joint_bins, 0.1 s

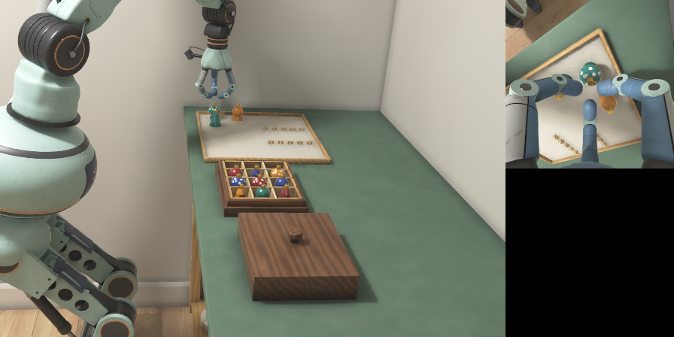R joints -43 35 94 -10 44 20, 364 369 73, 0 0 -100, 86 50 0, 20, tips 0 -18 133, 16 9 133, -16 9 133. Torso joints 204. Base. Camera 186 -1569 660, 14 91 -38, 99 -13 7

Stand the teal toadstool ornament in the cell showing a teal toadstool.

128 131 128 128 125 128 37 128 128 128 128 128 128 128 128 128 128 128 128 128
